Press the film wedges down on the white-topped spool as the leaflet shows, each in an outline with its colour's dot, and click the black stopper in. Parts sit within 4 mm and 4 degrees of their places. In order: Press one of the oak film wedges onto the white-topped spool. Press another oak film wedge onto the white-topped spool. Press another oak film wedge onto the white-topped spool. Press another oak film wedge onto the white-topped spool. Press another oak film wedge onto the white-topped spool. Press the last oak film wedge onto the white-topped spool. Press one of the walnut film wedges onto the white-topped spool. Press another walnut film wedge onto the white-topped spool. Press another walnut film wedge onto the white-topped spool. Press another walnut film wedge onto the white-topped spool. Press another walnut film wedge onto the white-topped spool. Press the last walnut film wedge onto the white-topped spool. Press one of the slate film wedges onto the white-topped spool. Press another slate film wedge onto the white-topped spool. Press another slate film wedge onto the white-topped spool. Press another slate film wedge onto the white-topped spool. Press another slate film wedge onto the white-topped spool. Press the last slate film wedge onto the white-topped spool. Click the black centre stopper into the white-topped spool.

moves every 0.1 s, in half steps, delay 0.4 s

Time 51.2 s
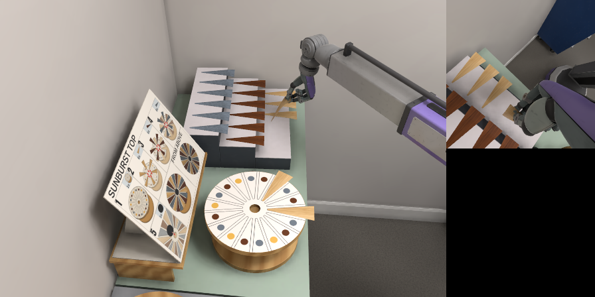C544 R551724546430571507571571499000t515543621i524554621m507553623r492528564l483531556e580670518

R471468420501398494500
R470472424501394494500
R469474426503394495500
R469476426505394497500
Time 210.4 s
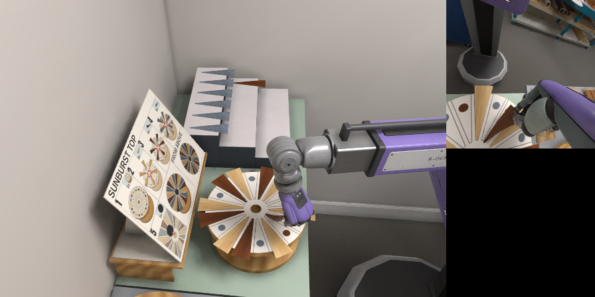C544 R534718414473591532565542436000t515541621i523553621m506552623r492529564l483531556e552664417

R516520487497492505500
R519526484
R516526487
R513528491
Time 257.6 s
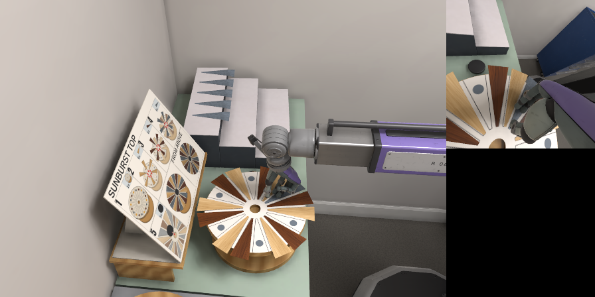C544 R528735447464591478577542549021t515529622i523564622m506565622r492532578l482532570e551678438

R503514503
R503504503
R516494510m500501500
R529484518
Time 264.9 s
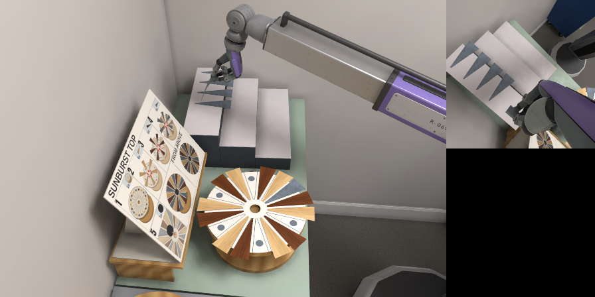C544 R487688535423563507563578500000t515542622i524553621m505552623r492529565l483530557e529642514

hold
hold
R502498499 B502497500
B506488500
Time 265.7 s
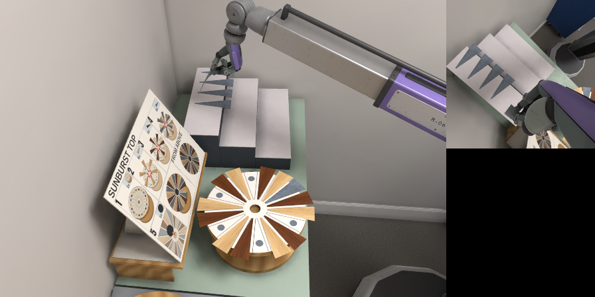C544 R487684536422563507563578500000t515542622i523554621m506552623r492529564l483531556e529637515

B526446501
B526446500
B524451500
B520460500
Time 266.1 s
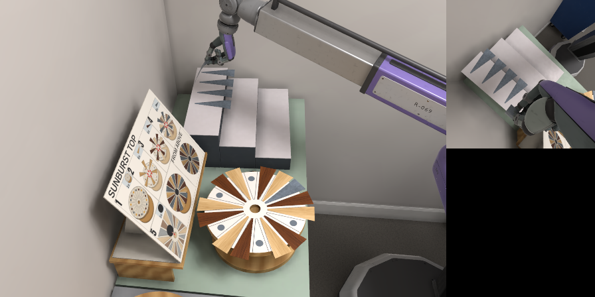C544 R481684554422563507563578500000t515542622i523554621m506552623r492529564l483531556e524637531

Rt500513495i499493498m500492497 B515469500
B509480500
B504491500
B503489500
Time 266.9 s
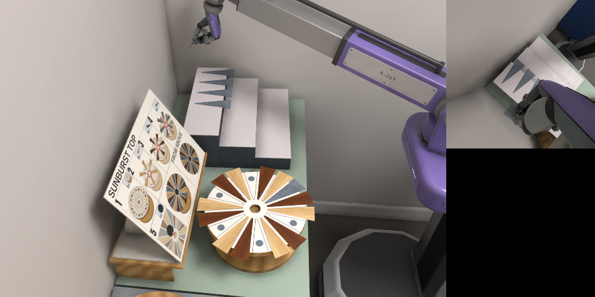C544 R471684585423563507563578500000t515542622i523553621m506552623r492529564l483531556e512637564

hold
hold
hold
hold
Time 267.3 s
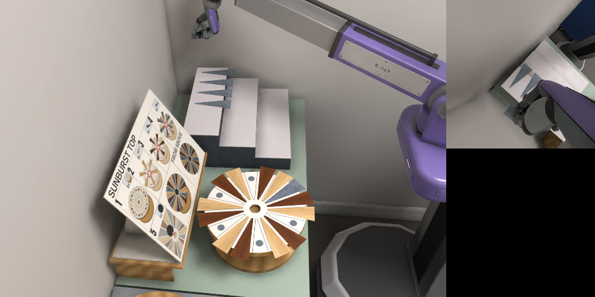C544 R469685596423563506563578499000t515542622i523553621m506552623r492529564l483531556e511637574

hold
hold
R512500468500498500500
R523504434500492498500
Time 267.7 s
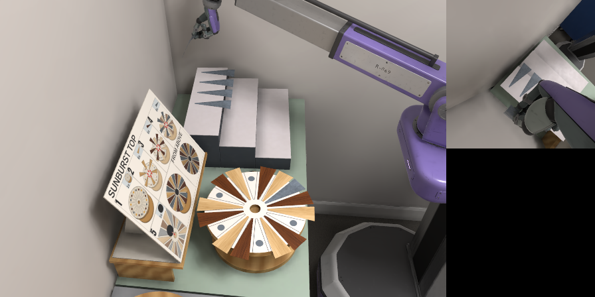C544 R469684595423563507563578500000t515542622i523553621m506552623r492529564l483531556e511637574

R534506397501480494500
R539508380500468492500
R540510374501460490500
R540510374501454488500
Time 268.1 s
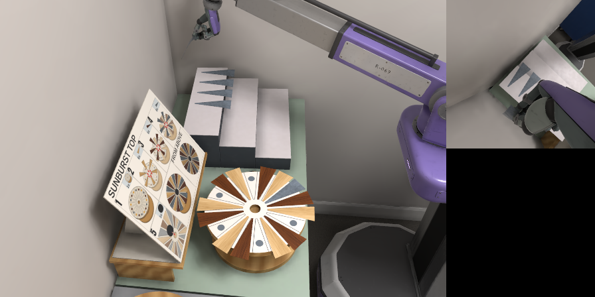C544 R470685591423563506563578500000t515542622i523553621m506552623r492529564l483531556e512637573

R539510372503450486500
R538510374503448486500
R538512374505448487500
R538512374505446487500
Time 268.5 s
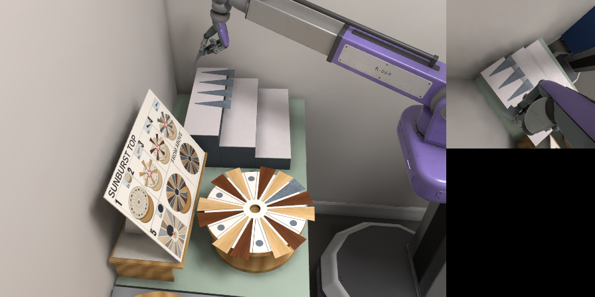C544 R478687567427567490566574516000t515542622i523553621m506552623r492529564l483531556e518639555

R537512371507444487500
R537512371509444488500
R537512371511444488500
R535512371511444490500
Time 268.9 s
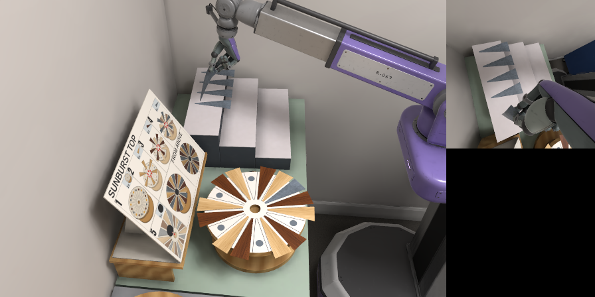C544 R486690541441574469562567541000t515542622i523553621m506552623r492529564l483531556e523640535

R535514371510444492500
R538516369510446492500
R538516369512448493500
R537516371512450495500
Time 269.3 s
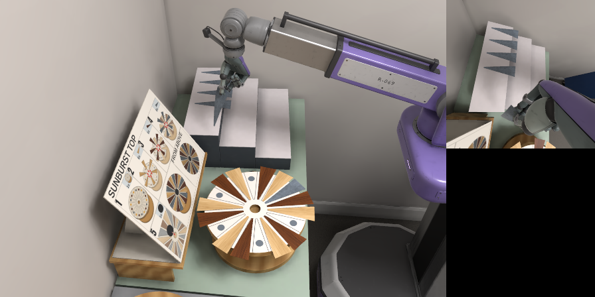C544 R494693514462581456546558567000t515542622i523553621m506552623r492529564l483531556e527642513

R537518371511452499500
R539520372511456499500
R536520381508464500500
R534522393506470500500
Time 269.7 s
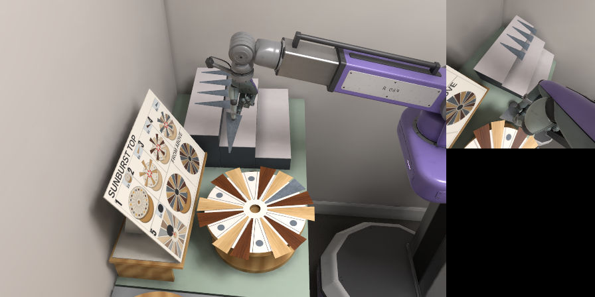C544 R502697488484587453520550584000t515542622i523553621m506552623r492529564l483531556e532645489

R527526418
R520532445500494500500
R511534488
R505536522
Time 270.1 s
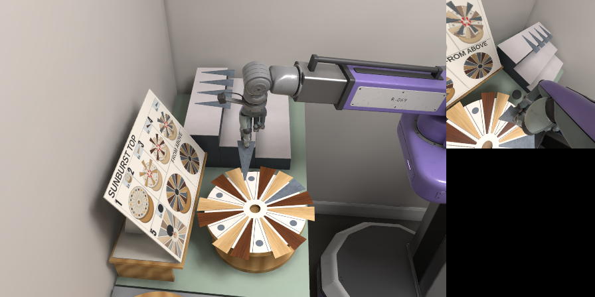C544 R510701463497590457495543590000t515542622i523553621m506552623r492529564l483531556e540649465

R501536544
R500534548
R499532545
R500530541
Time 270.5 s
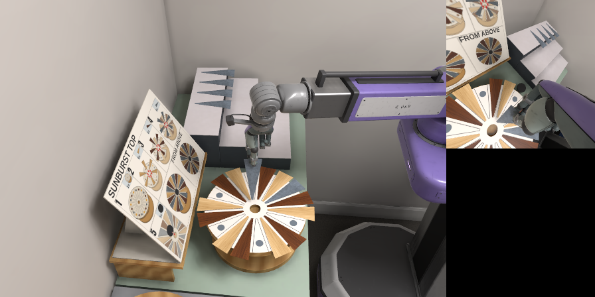C544 R513708454500591458490542590000t515542622i523553621m506552623r492529564l483531556e544655455

R500522533
R501514521
R501506511
hold
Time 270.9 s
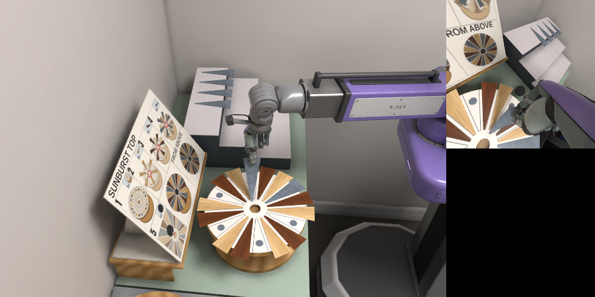C544 R513715463500590457491542590000t515542622i523553621m506552623r492529564l483531556e544661462

R501500502
hold
R501498502
hold
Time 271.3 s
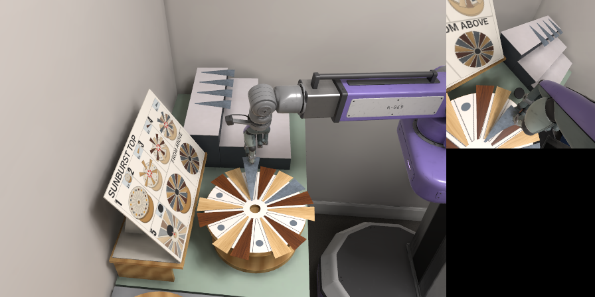C544 R513718466500591458491542590000t515542622i523553621m506552623r492529564l483531556e544664466

hold
hold
R501510513499494496500
R500522525500490492500
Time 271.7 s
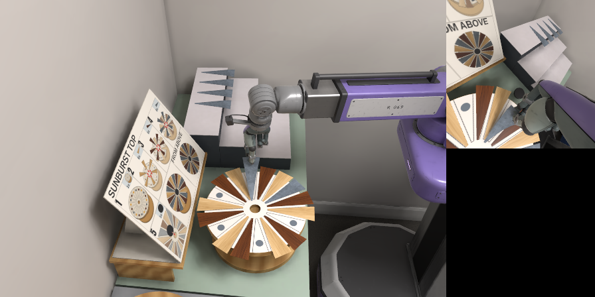C544 R512718466500591458491542590000t515542622i523553621m506552623r492529564l483531556e544664466

R501528527
R500526523
R501528519
R502532517
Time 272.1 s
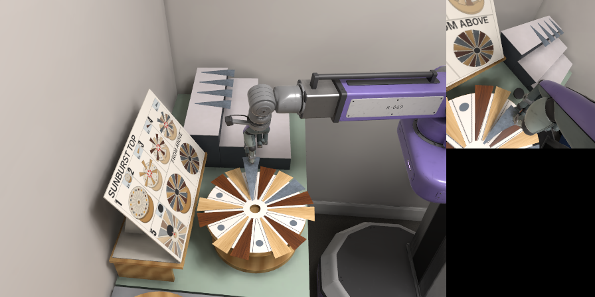C544 R513720468502591458489542590000t515542622i523553621m506552623r492529564l483531556e543664467

R501534513
R501534511
R501534511
R501532513t500511496i499496499m499494497r500500499
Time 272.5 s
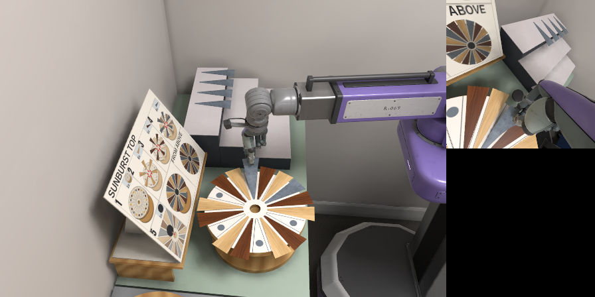C544 R512726472505591458488543590000t515542622i523553621m506552623r492529564l483531556e542669470

R502522509t500504499i500499500m500498499l500500501
Rt500499500i500501500m500501500r499500500l499500500
Rr499500500l501500500
Ri500501500m500501500r500500499l501500500
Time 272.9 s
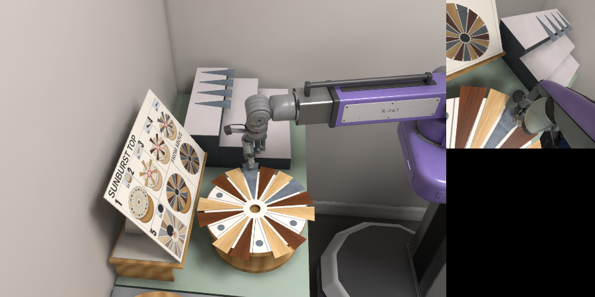C544 R512733474505591458488542590000t515541622i523553621m506552623r492529564l483531556e542675472

Rt500499500m500501500r501500500
Rt500497500i500503501m500504500
Rt500494499i500507501m500510499r500500503l500500502
Rt500491500i500512502m500514499l500500508
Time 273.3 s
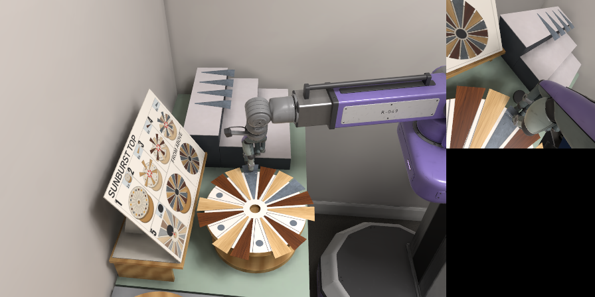C544 R512735474505591458488542590000t515540623i523554621m506553624r491529564l482531556e542678473

Rt500492500i500514501m500512499r499502509l500500506
Rt500495500i500512500m500505500l500501509
Ri500508499m500499500r500501504
R501500504i501501500r500501503l500501504
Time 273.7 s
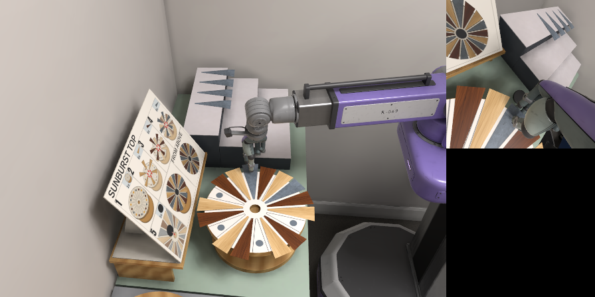C544 R512735474505591458488542590009t515536622i523559622m506560623r492529566l483531558e542678473

R500516506i501495500r500501503l500501502
R502530509i500494500l500501502
R502524507i500495500r500500502l500501502
R500508506i500498500l500501502
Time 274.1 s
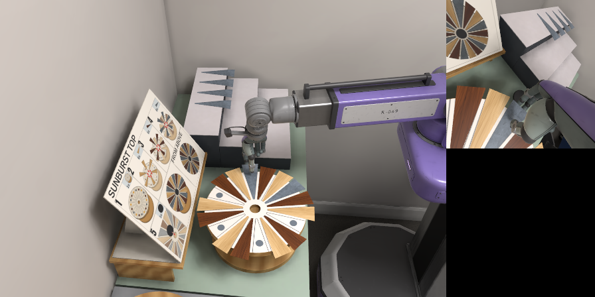C544 R512735474505591458488542590026t515530622i523573623m506567623r492530574l482531567e542678473

R499496518500502500500l500500502
R500486531500506498500
R501462529
R501442513500504500500
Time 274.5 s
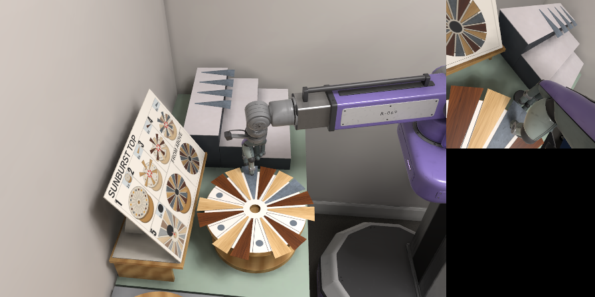C544 R512739476505590458488543590023t515528622i524567623m506566623r492531578l482532569e542681474

R501440496
R503448482
R503466457
R505486433
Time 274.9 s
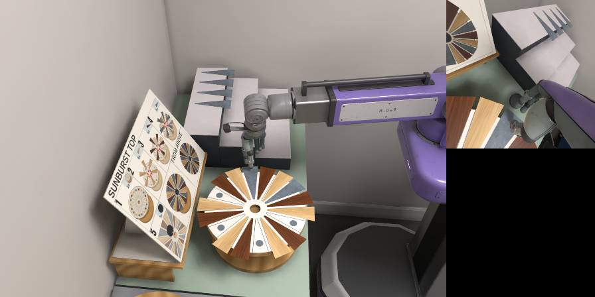C544 R512735480504590458491543590022t515529622i524566623m506566623r492531578l482532570e541678477

R504504410500506500500
R505516400500510500500
R501526399500508500500
R499532407
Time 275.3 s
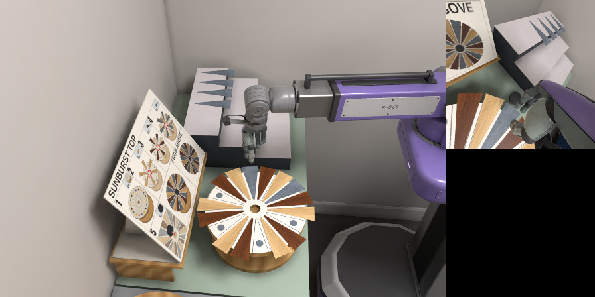C544 R512726474504591458492542590022t515529622i524566623m506566623r492531578l482532570e542670474

R495536431
R494534457
R496524483
R500506500
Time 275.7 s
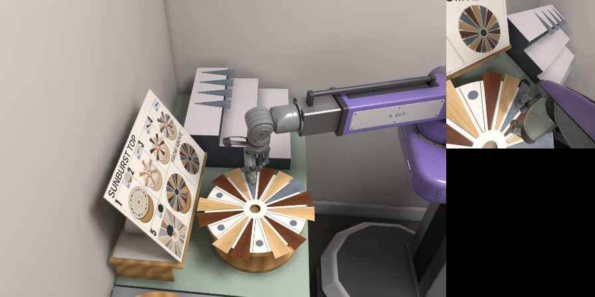C544 R512730455502591459496542591022t515529622i524566623m506566623r492531578l482532570e541672458

R502492525m500501501
R504484549
R503494544
R503510521
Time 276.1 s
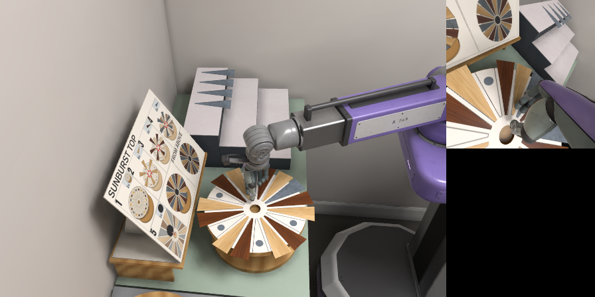C544 R511735447502591459496542591021t515529622i523564622m506565622r492531578l482532570e540678449

R503514503
R503504505
R507492522
R508484541
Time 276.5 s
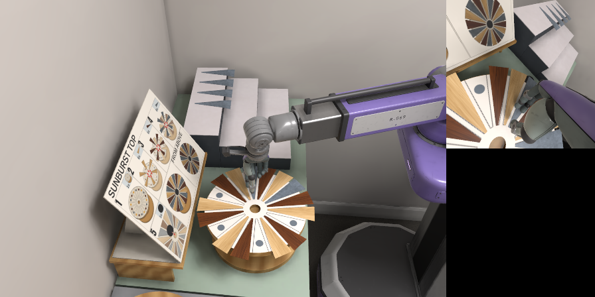C544 R512735453502591458496542591022t515529622i524566623m506566623r492531578l482532570e540676455

R509492537m500502500
R506510518
R501514502
R501504504
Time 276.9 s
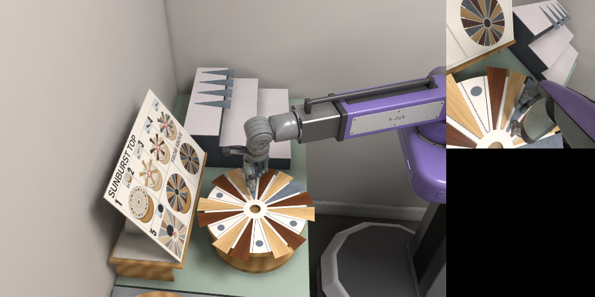C544 R512735456502591458496542591022t515529622i524565623m506565623r492531578l482532570e541677456

R499492520
R499484537
R500494533
R502512515
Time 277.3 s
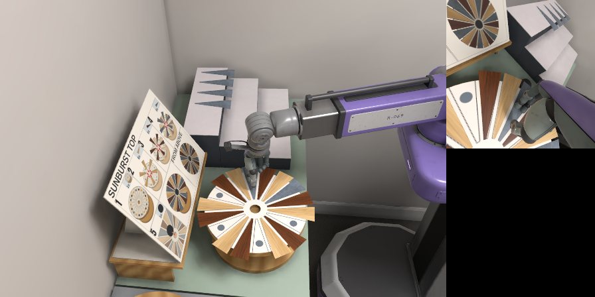C544 R513735459502591458496542591021t515529622i524564622m506565622r492531578l482532570e542678460

R501514502
hold
hold
R498486522498508500500t500499500i500503501m500502501
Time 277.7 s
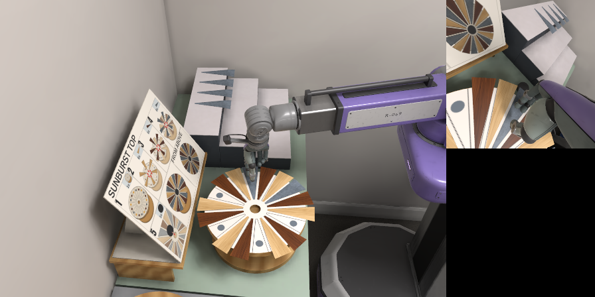C544 R513734465502591458496542591022t515529622i524566623m506567623r492531578l482532570e542676464

R497470551494520500500
R496462588491540502500
R498468613487560503500
R497474625486574507500i500499500
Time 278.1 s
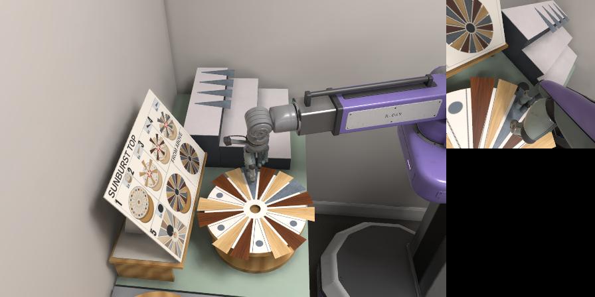C544 R513735465502591458496542591021t515529622i524565623m506566622r492531578l482532570e542678464

R496480627485580509500
R497486625487584511500
R497488625486588513500
R497490623490590514500
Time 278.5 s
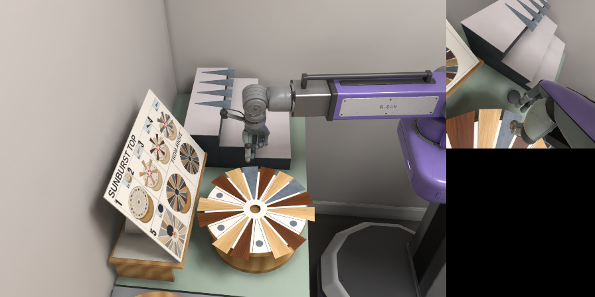C544 R511729483486587453524549584024t515528622i524567623m506567623r492531578l482532570e540673478

R496492623492588515500
R494496622496584517500
R493500618498578516500
R490504611501564513500
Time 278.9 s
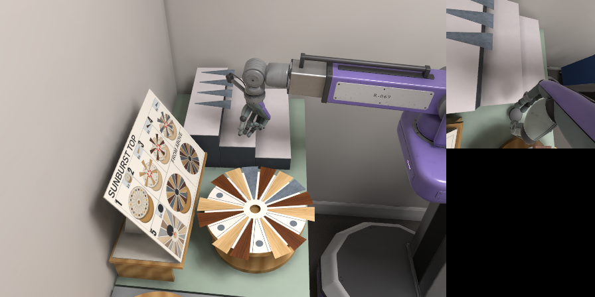C544 R509726508454581463561559553024t515528622i524567623m506567623r492531578l482532570e542670501

R488506602501550511500
R491510584502530507500
R492512562
R494512538
